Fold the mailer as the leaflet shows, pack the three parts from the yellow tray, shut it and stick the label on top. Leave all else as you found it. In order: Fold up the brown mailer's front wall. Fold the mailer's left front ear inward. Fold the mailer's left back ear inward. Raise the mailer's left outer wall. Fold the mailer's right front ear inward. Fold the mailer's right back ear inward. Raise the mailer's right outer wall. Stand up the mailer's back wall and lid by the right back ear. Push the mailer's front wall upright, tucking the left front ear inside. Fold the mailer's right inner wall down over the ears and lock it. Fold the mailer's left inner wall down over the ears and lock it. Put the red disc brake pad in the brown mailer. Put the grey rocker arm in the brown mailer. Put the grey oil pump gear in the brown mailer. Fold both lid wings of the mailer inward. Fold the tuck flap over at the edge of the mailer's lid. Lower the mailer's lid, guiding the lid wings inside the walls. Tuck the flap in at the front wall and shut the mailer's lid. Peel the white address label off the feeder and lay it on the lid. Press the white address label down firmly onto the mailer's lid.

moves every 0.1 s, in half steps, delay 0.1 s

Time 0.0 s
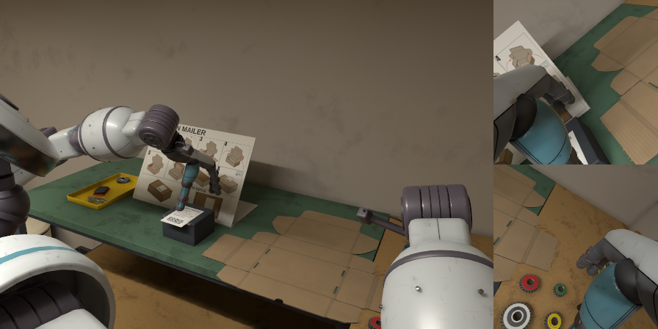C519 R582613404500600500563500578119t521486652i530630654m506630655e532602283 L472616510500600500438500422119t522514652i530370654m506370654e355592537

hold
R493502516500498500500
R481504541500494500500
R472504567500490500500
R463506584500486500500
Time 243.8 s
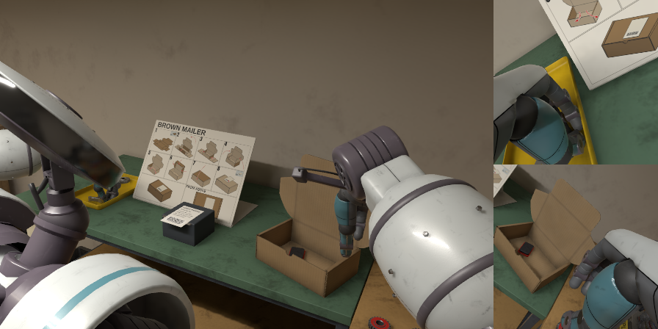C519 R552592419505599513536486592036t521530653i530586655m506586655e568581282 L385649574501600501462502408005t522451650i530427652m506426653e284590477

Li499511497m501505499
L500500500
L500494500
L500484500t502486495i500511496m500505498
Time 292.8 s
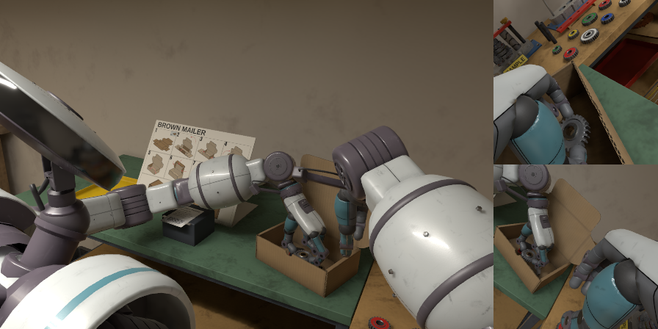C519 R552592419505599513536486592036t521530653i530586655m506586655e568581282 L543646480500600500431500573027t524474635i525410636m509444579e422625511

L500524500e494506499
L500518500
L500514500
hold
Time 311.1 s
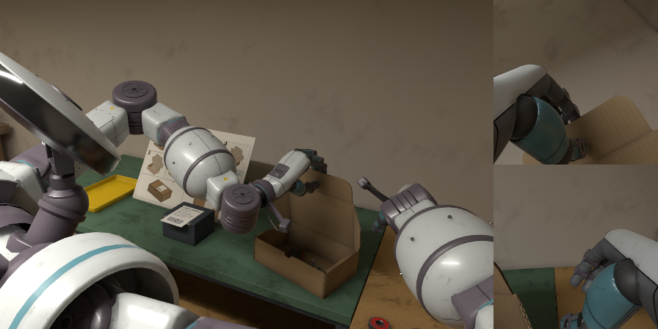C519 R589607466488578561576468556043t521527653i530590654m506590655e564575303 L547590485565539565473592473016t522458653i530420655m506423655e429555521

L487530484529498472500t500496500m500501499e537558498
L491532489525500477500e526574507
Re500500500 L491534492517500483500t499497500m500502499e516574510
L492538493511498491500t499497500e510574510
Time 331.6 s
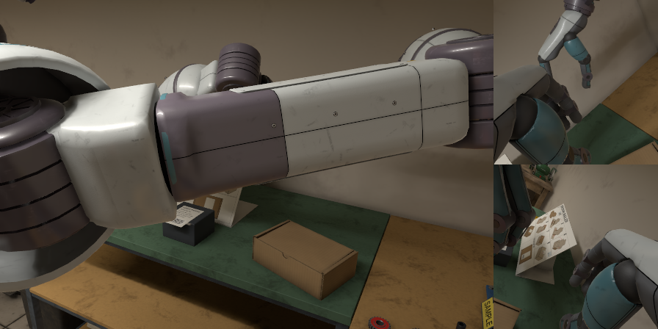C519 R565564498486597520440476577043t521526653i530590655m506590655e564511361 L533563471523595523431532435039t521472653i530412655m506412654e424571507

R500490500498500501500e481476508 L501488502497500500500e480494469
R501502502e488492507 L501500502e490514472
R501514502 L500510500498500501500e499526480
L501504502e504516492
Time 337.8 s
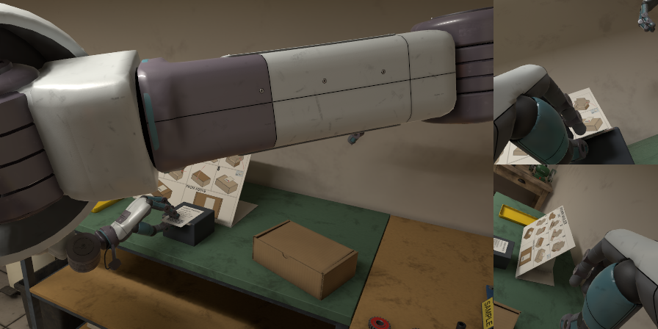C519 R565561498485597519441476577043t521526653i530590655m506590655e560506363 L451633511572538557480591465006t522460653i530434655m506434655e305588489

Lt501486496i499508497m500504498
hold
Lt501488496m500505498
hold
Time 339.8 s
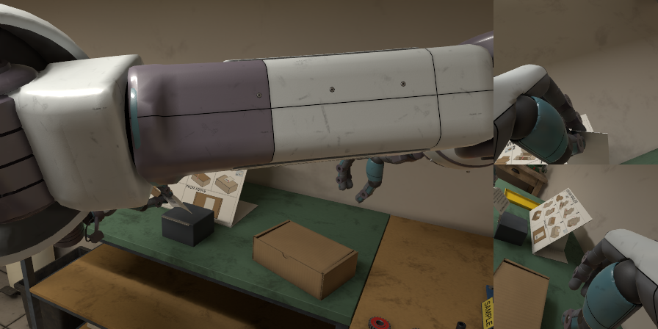C519 R570592477485596523447473581031t521532653i530583655m506583654e563511345 L453605493573544553475589461000t521452652i529437653m506437654e301582492

L619446473484512513500t501496498i500504498m500501499e609536536
L621446472483512514500t501494498i500505498e620530537
L621446472483512514500t501493498i500505498m500501499e631520538
L622444473483512514500t501492497i500506497m500501499e638508537
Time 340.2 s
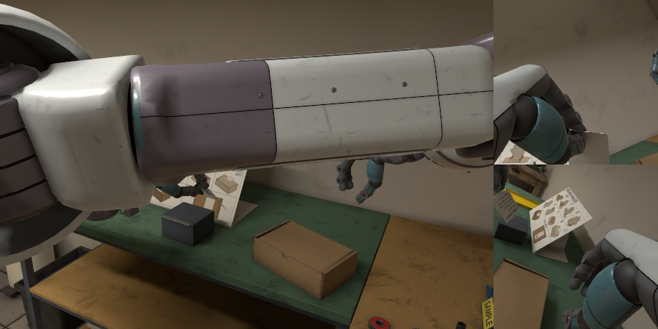C519 R570593478485596523447473581031t521532653i530583655m506583654e563511345 L478595487571556542464581453000t521453652i529438653m506437653e323590499

L621448474483512514500t501491497i500507497m500502499e643498536
L622446476484512513500e646486531
L624448475484512513500e645478527
L621446474483510514500e642468519
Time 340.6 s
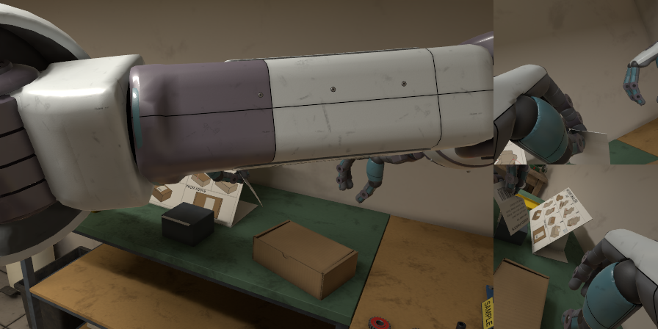C519 R570593478485596523447473581031t521532653i530583655m506583654e563511345 L503585481568567528452571448000t521452652i530438653m506438653e353590506

L608452477484510513500e627466513
L595456480486508508500e606466507
L577468484488506507500e587472502
L561470489492506506500
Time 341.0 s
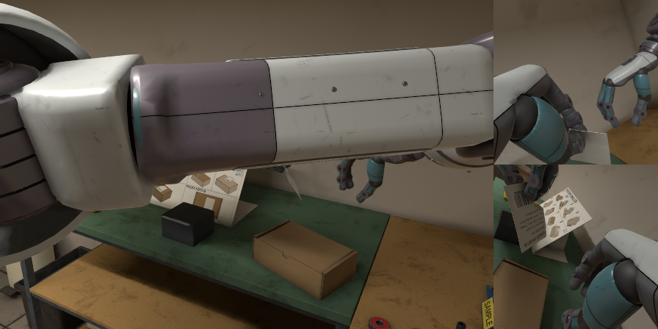C519 R570593477485596523447473581031t521532653i530584655m506583654e563511345 L526576475564576516442560444000t521452652i530438653m506438653e380583509

L533486496495504504500
L510496500
Lt501494499i499506498m500501500
L498498501t501496499i499505498m500500501
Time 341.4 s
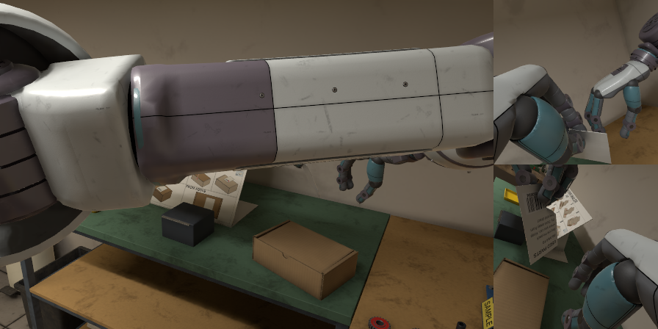C519 R570593478485596523447473581031t521532653i530584655m506583654e563511345 L534572473561578511439556444000t521452652i530438653m506438653e389580509

hold
Lt502495499m500501500
hold
L501502502
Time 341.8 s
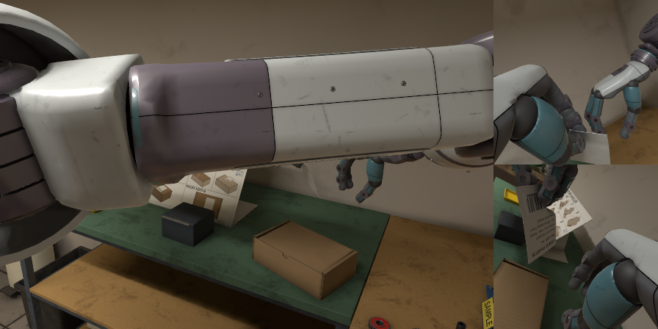C519 R570592478485596523447473581031t521532653i530584655m506583654e563511345 L534572474562578511439556444000t521452652i529438653m506438654e389580509

hold
L500500500
hold
hold
R500510500 L502510499498500501500e503530487
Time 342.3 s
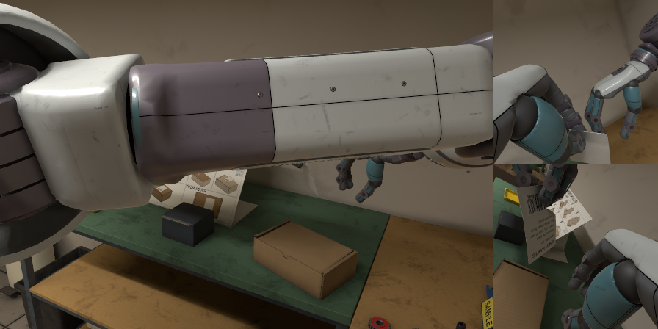C519 R570592478485596523447473581031t521532653i530584655m506583654e563511345 L534572474562578511439556444000t521452652i529437653m506438653e389580509

R500532500498500501500e509534498 L502530499e510594461
R499556498497500503500e518566493 L502554499497500503500t502494498i500507498m500502499e517650438
R500566497e522580490 L503564500t502493498i500508498e522670426
R503554500501500502500e520574486 L503556500t502491498i500509497e524662419
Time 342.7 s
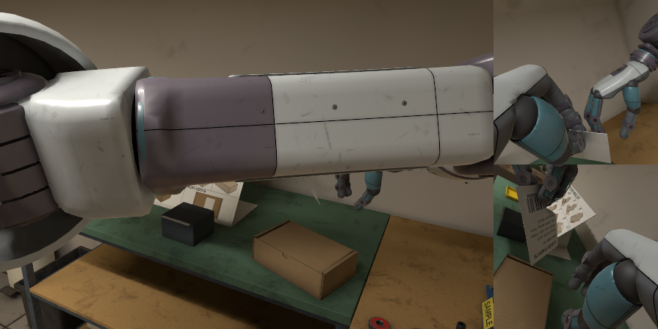C519 R569597477484596522448473581031t521532653i530584655m506583654e565518345 L534577473561579510439555443000t521452652i529437653m506438653e391597501

R502542499e517562489 L499544498t502490497e527632432
R499534498e514556492 L497536497t502489497i499509497m501503499e529612443
R498528501e512550490 L499530498i499509496e530598448
R498534501e509550492 L500536500t502490497i499509496m500502499e527594445
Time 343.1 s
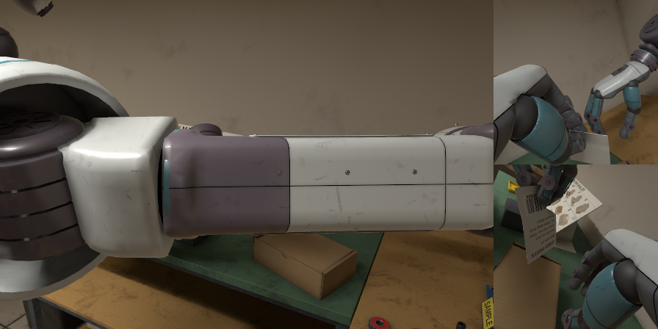C519 R570610477483596522448473581031t521532653i530584655m506583654e569532342 L534589473561579509438554443000t521452653i530438654m506439653e396626487

R503530503502500499500e509546492 L503532500502500499500t502489496e529588443
R503526503e507544492 L502526499503500497500t502493498i500506498m500501500e532586435
R500518500502500499500e507540492 L500520500t502492498i500507497e540582432
R500504500502500499500e504524492 L500506500e540562435
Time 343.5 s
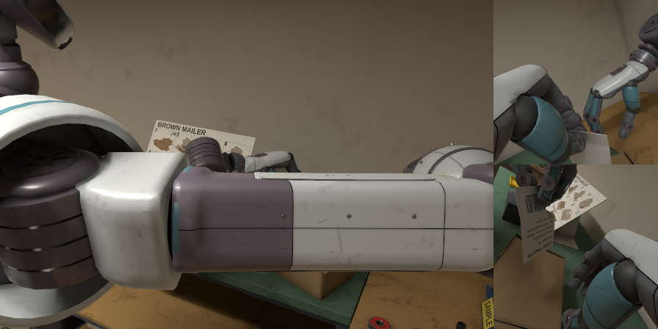C519 R570617478484596522448473581031t521532653i530584655m506583654e571542341 L534597474561579510439555443000t521452653i530438654m506440653e402646475

R500492500 L500496500e526530456
L499494498502498499500
R498504501 Lt502493497m500500499
L500506500
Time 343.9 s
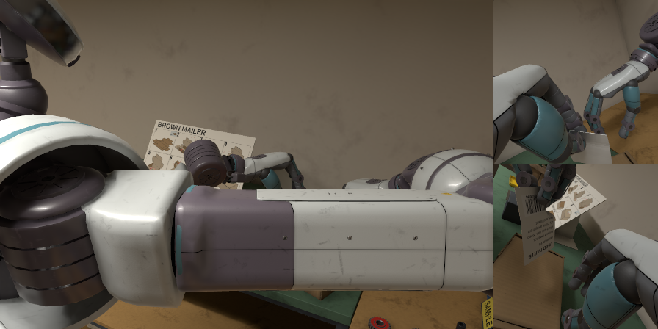C519 R570616477485596523448472580031t521532653i530584655m506583654e571545339 L534596474562578511439556443000t521452653i530438654m506440654e408653466

Lt502493498
L512508508e495492519
R502504499 L525512518e494480546
L538518531e490464570
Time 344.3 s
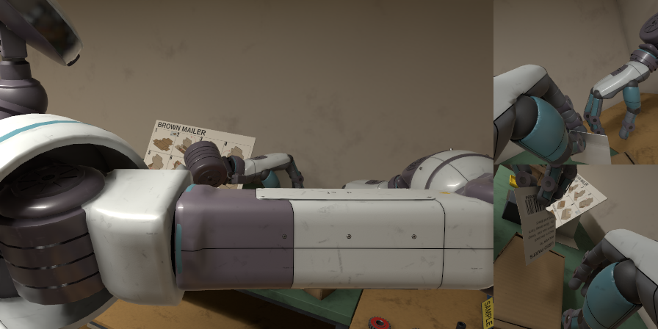C519 R570617478485596523447472581031t521532653i530584655m506583654e571545340 L535597474562578511440556443000t521452653i530439654m506439653e407653467

L546522538e491454582
L543522534t502491497i499508497m500501500e489454576
L533526525t502489497i499509497m500502500e488462561
L520528515i499510496e485480535
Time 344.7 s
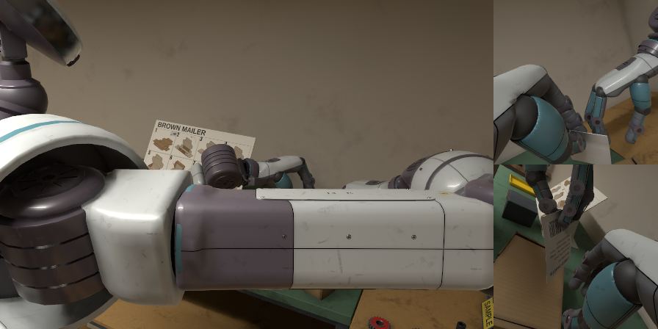C519 R570618478485596523448473581031t521532653i530584655m506583654e571545340 L544602481561578511439556443000t521452653i530438654m506439653e406644482

L508532507e482500509
L501524502t502493498i500507497m500500499
L500510500
hold
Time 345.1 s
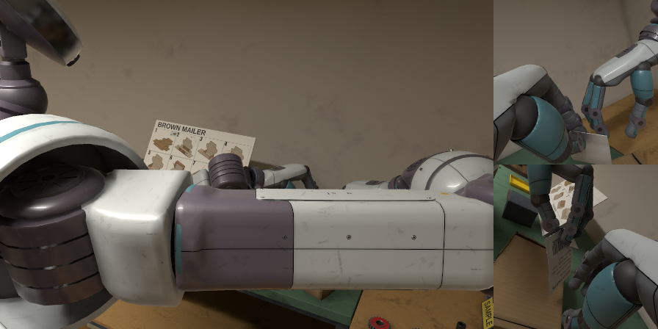C519 R570617478485596523447473581031t521532653i530584655m506583654e571545340 L547607483562578511440556443000t521452653i529439654m506440653e403642486

hold
L501510502
L502520499
L495526494
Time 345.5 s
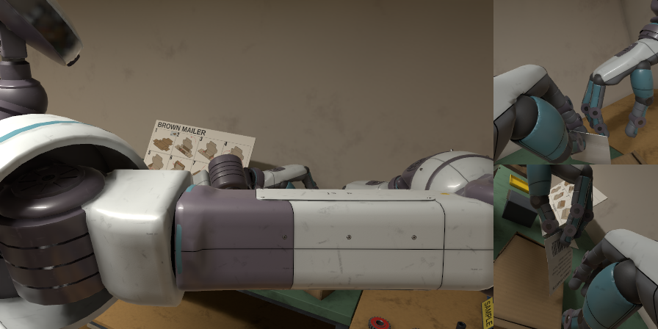C519 R570618478485596523448472581031t521532653i530584655m506583654e571545340 L547608483562578511440556443000t521452653i530439654m506439653e403643486

R497502503 L487526487
R479506515 L481530482
R459510528 L478534479t503492498m500500501
R446512538 L476536480
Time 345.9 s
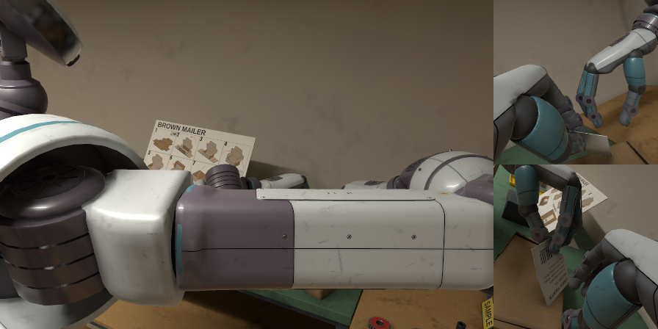C519 R569618479485596523448472581031t521532653i530584655m506583654e571546341 L544614481562578511439556443000t521453653i530439654m506439653e399646483

R443514541 L480538485e469516487
R451518535 L488540489e473514489
R465520523 L495538494e478512489
R477524513 L499536496e483512488
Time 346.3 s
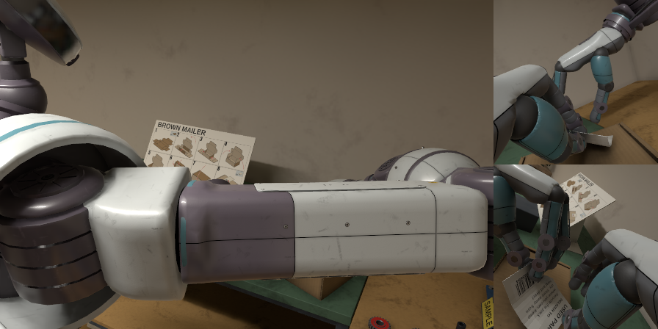C519 R557621487485596523447473581031t521532653i530584655m506583654e572545348 L540621477562578511440556443000t521452653i530439654m506439654e393650480

R487526506 L500528500e488508492
R490528503 L500522500e491506495
R491526502 L500514500
R494516502 L500508500
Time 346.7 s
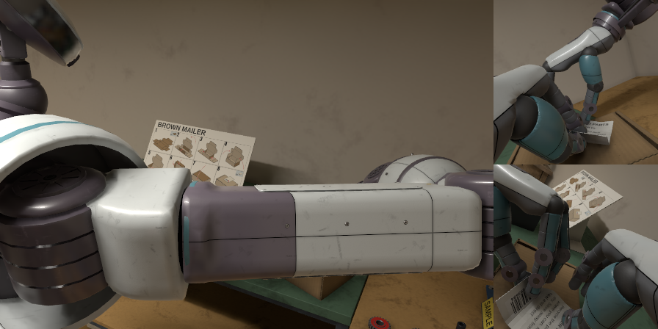C519 R554626489485596523448473581031t521532653i530584655m506583654e572547350 L540628477562578511439556443000t521452653i530438654m506439654e390652478

Lt502492497i499510496m500502499
R500506500 Lt502491497i499511495
Lt502490496i499512494m501503498
Li499512495
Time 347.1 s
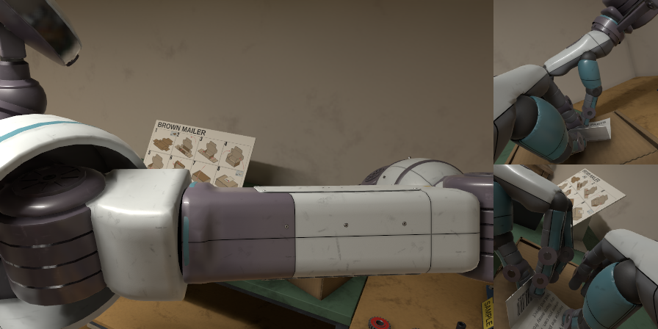C519 R553628489485596523447473581030t521533653i530584655m506583654e572548351 L540628476562578511440556443000t522451653i530437654m505439654e390652477

R501508502 Lt501491497
R501512502
R501514502t500498501
R501514502t500497501
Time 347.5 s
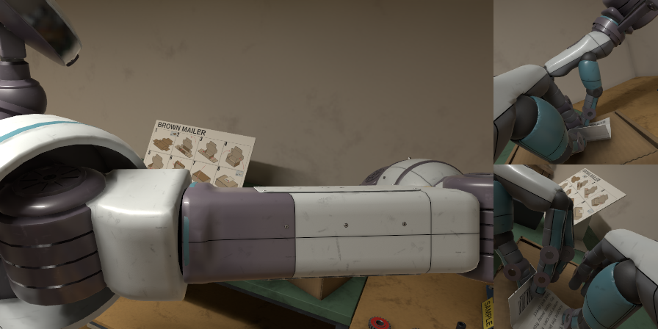C519 R553628489485596523447473581029t522534653i530584655m506583654e572548351 L540628476562578511440556443000t522451652i529437654m506439654e389652477

R500516503t500496501
hold
R500518503t499495501
Rt499494501
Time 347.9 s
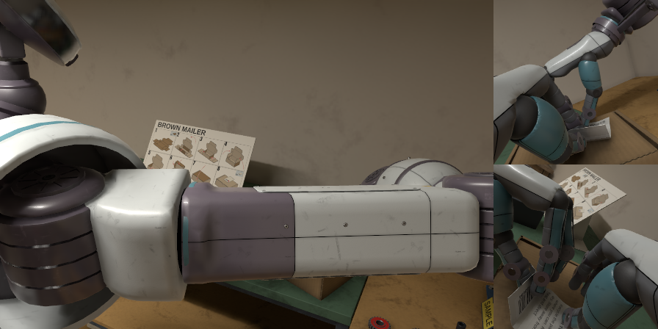C519 R553628488485596522447473581029t522535653i530584655m506583654e572548351 L540628476562578511440556443000t522451652i529437654m506439654e389652477

hold
hold
Rt499493502
hold
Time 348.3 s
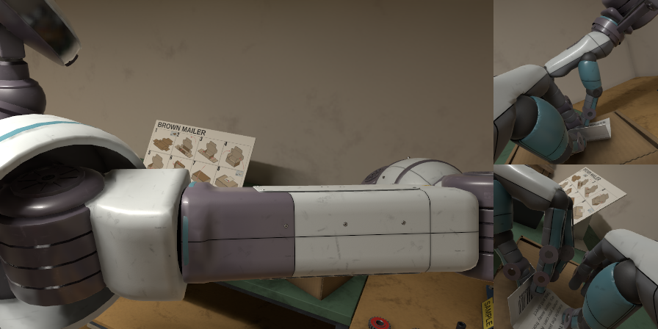C519 R553628489485596522447473581029t522534653i530584655m506583654e572548351 L540628476562578511440556443000t522451652i529437654m506439654e389652477

Rt499492502
hold
R500516500
R502502499t498491501
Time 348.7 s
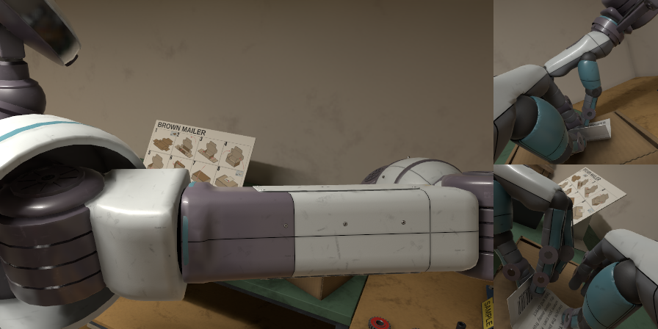C519 R553628489485596522447473581029t522534653i530584655m506583654e572547351 L540628476562578511440556443000t522451652i529437654m506439654e389652477

R506486495
R521482478505500503500 Lt500491498i500513495
R536486455508500504500t500498500
R550498431509500505500t501504499
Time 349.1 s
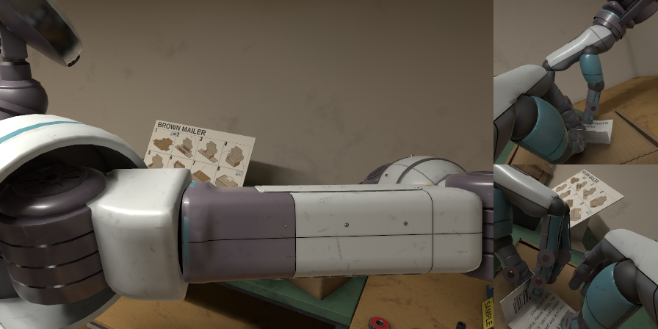C519 R554626487485596523447472580037t520526654i530584655m506583654e572547348 L540628477562578511440556443000t522452653i530438654m506439653e389652478

R557500421511500507500t501506499
R546508420508500507500 Lt500492497i499510495m500502499
R525512423507500505500e490500431 Lt501491496i499511495
R493514434 Lt501492497i499509496
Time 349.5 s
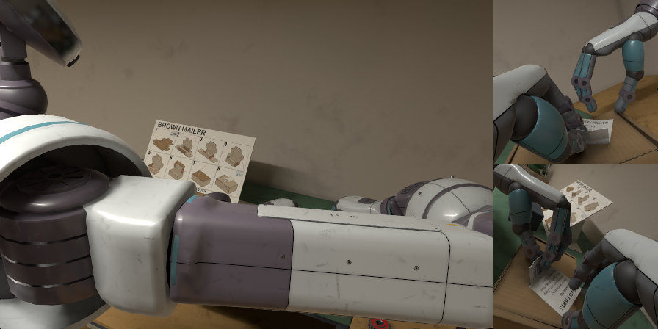C519 R565626472481594530449465578032t521531653i530584655m506583654e571553331 L540628477562578511439556443000t521452653i530439654m506439653e389652478

R473516445 Lt501494498i499507497m500501500
R473520463
R484524480
R492526493500498503500
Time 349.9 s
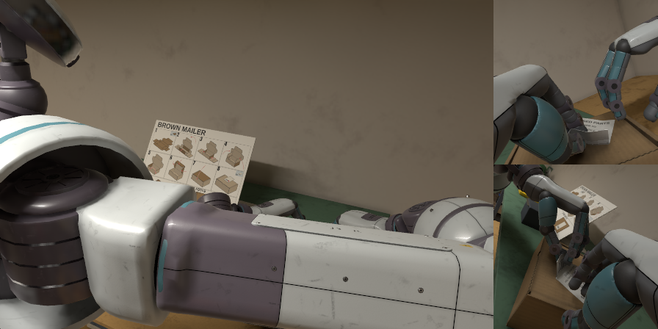C519 R562629460480593532449463578031t521532653i530584655m506583654e568552320 L540628477562578511439556443000t521452653i531439654m506439654e389652478

R499526498e502502509
R503516500
R500506500 Lt502492498i499509496
Lt502494498i499508497
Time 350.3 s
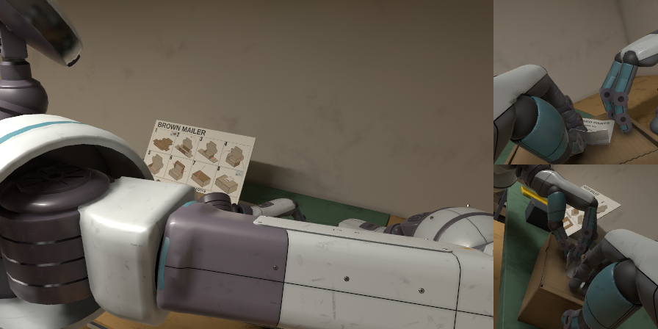C519 R561633459479592532449462577031t521532653i530584655m506584654e569553321 L540628477562578511439556443000t521452653i530439654m506439654e389652478

hold
hold
L503492503t502493498
L504480505t502491498i499509496m500502499
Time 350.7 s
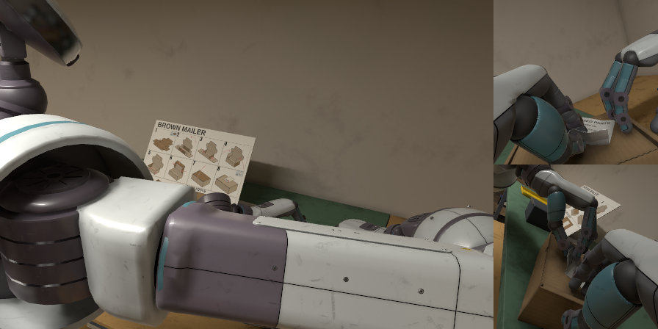C519 R561633459479592532449462577032t521532653i530584655m506584654e568553320 L540628477562578511439556443000t521452653i530439654m506439654e389652477

L505472503t502493498i499508496m500501499
Rm501500501 L507472505500498500500i499507497
L509468508500488500500
L512464508500476500500
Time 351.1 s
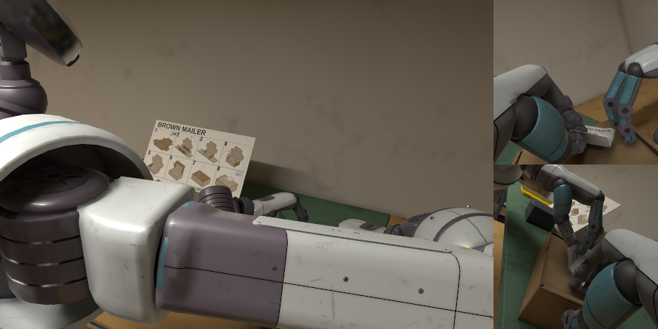C519 R561633459479592532449462577032t521532653i530584655m506584654e568553320 L541624477562578511440556443000t521452653i530439654m506439653e392651479

Rm500500501 L513462507501470502500i499508497e563500470
L513462507501468502500t503491498i499509496e566484490
L512464508501462502500t503490497i499510496m500501500e572476496
L511466507500456500500t503489497e581482476
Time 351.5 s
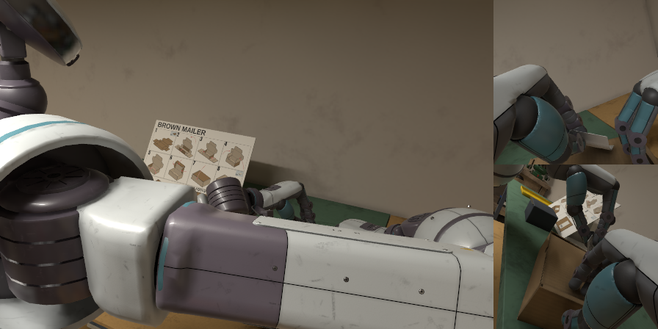C519 R561633459479592532449462577032t521532653i530584655m506584655e568553320 L543616480558578522452556432000t521452653i530439654m506439653e404650474

L511470504500452500500e587486455
L510472502501452502500i500511495e586486451
L507482499503468500500
hold
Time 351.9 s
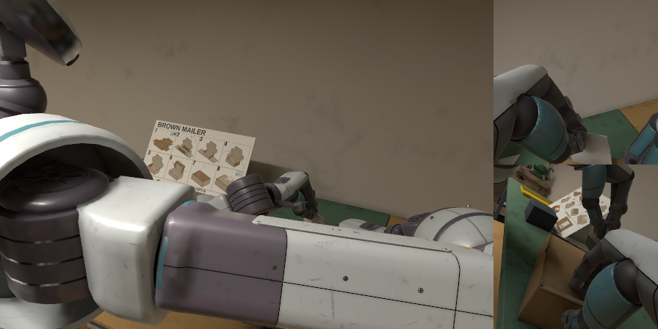C519 R561633459479592532449462577031t521532653i530584655m506584655e568553320 L545609482548578539476555420000t521452653i530439654m506439653e421647467

hold
R497504503497500500500 Lt502494498i498507497
hold
R500506500 L500500503493500495500m499500500
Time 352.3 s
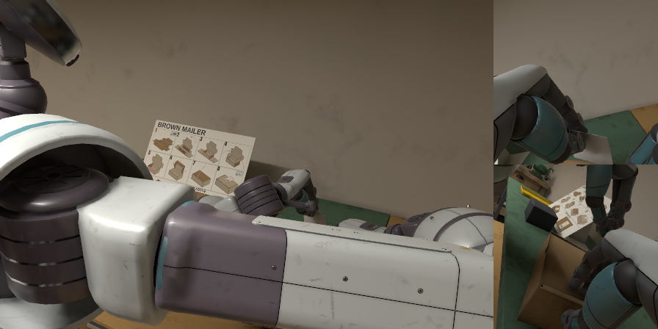C519 R561633459479592532449462577031t521532653i530584655m506583655e568553320 L545608482546578543480556420000t521452653i530439654m506440653e424646466

L499500508483504485500t503493498
L497500513474506477500e476520489
Rm499500500 L496504514471506474500e467510514
R498494501 L496510511478504479500e469502528
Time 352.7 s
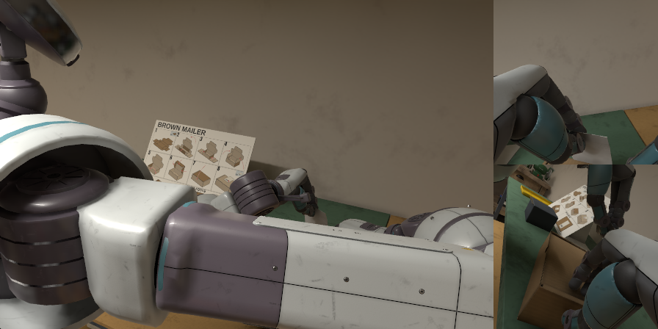C519 R561633459479592532449462577032t521532653i530584655m506584655e569553320 L545608483554577533483549414000t521453653i529439654m505440653e421649464

R500474503 L499514506t504492498i500508497m501500500e477502519
R509458511497500500500 L499518498t503493498
R523456522496500498500m501500500 L492518491
R534466539493500495500 L486524486
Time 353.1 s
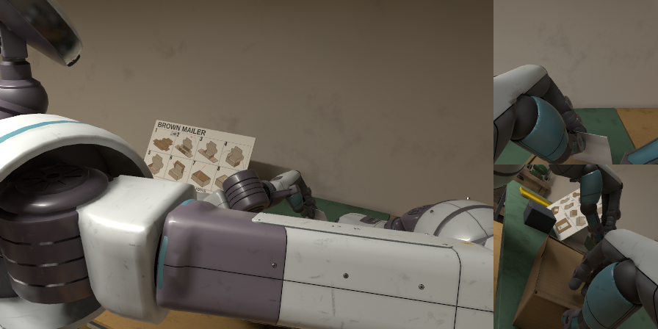C519 R561628460480593531449463578032t521532653i530584655m505584655e568551320 L545611484562574525486542410000t521453653i529439654m506439653e416649467

R537474558491500495500 L482530484
R517482569491500495500 L479536484
R484490572493500495500 L479538484t504492498i500507497e465518492
R461496570 L483538485e468516495
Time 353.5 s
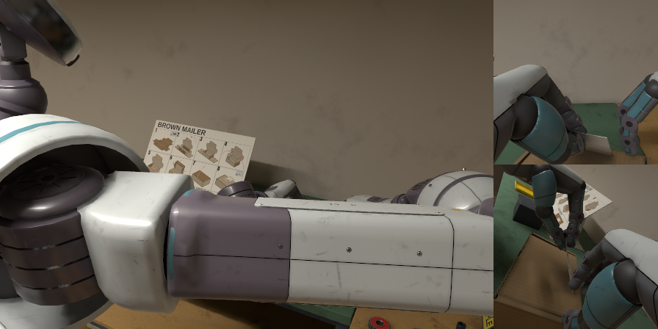C519 R567622470482595526448469579032t521532653i530584655m506584655e571546333 L541616481562575525486542410000t521453653i529439654m506439654e411653464

R452496567497500497500 L490536490e472512494
R454498561 L496534495i499508497e479510494
R461502550499500498500 L500528500
R469512535 L500524500
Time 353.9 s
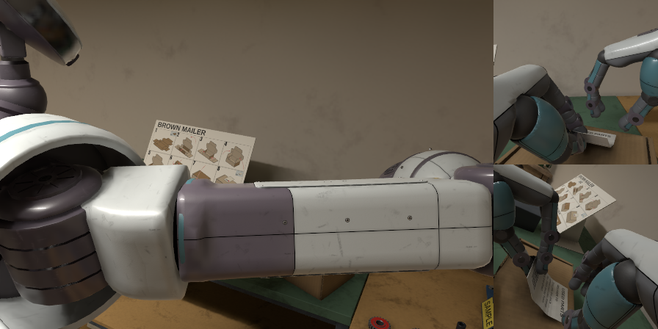C519 R560621483484596523447472580032t521532653i530584655m506584655e571542347 L539623478562574525486542410000t521453653i530439654m506439654e406655463

R475516523 L502514499
R477520513 L500508497
R479522509
R485516507 L500504500t503492498
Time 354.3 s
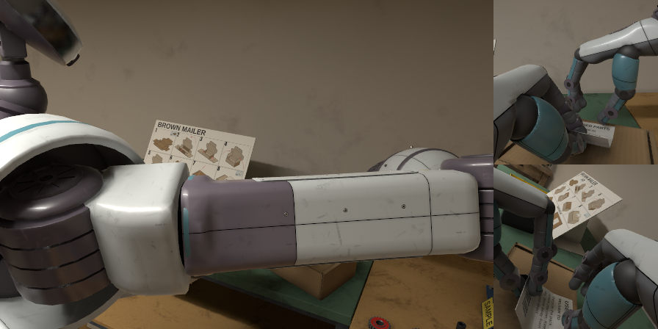C519 R553624490484596523447472580032t521532653i530584655m506584655e571543353 L539627478562574525486542410000t521453653i529439654m506439654e404656462

R493508503 Lt504490497i500509496m500501499
R498502501 Lt504489497i500510496m500502499
Li499510495
hold
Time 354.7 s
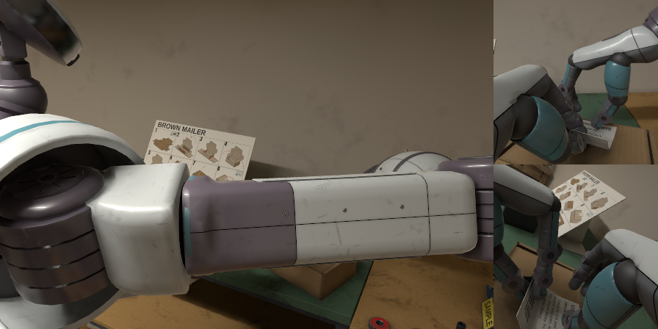C519 R551627491484596523447472580032t521532653i530584655m506584655e571544354 L539627478562574525486542410000t521452653i530439654m506439653e404657462

L499502498
R498500501 L499502496
R498502501 L498502494
R497504503 L497504493
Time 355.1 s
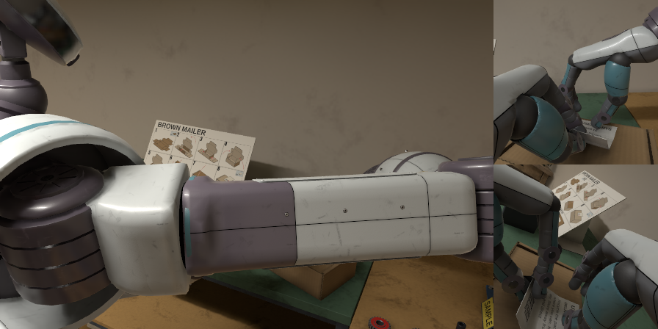C519 R551627491484596523447472580032t521532653i530584655m506584655e571544354 L539627478562574525486542410000t521451653i529438654m506439654e404657462

R498506501 L497504493
R500506500
R500506500
R500504500
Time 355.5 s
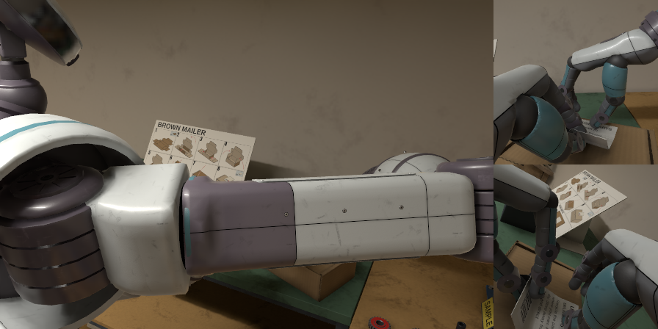C519 R550628491484596523447472580031t521532653i530584655m506584655e571544354 L538627477562574525486542410000t521451653i529438654m506439654e404657461

hold
hold
R500506500
R500512500
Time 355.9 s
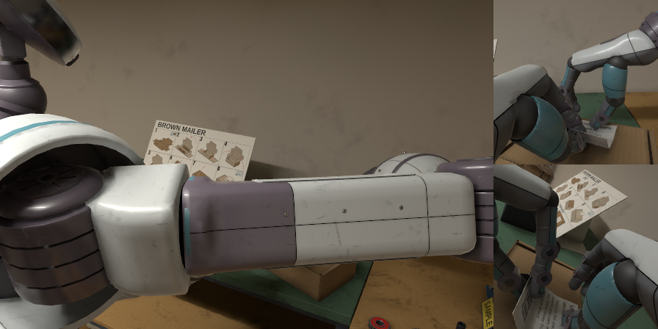C519 R550628491484596523447472580031t521532653i530584655m506584655e571544354 L538627477562574525486542410000t521451653i529438654m506438654e404657461

R500514500
R501516502500500500500
R500516503
Rt500498501
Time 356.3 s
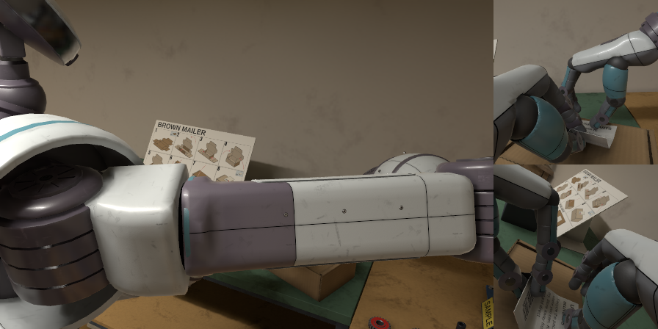C519 R550628491485596523447473580030t521534653i530584655m506584655e571544354 L538627477562574525486542410000t521451653i529438654m506438654e404657461

R498518501t500497501
hold
hold
Rt499496501
